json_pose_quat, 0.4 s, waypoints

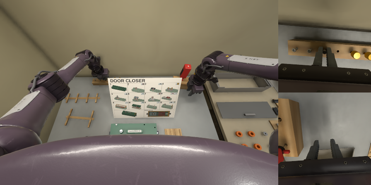R 496 -338 121, 0 0 -100, -100 -1 0, 30. L 655 273 59, 21 0 -98, 1 -100 0, 10. Base. Head 0 60. Camera 125 -1 768, 49 0 -87, 0 -100 0
{"right": {"position": [0.496, -0.338, 0.121], "rotation": [0.001, 0.712, -0.702, -0.002], "gripper": 0.030}, "left": {"position": [0.655, 0.273, 0.059], "rotation": [0.000, -0.995, -0.003, -0.104], "gripper": 0.010}, "base": [0.000, 0.000, 0.000], "head": [0.000, 1.049]}

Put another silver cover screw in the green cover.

{"left": {"position": [0.645, 0.269, 0.122], "rotation": [-0.001, -0.994, 0.018, -0.105], "gripper": 0.000}, "head": [0.000, 1.047]}
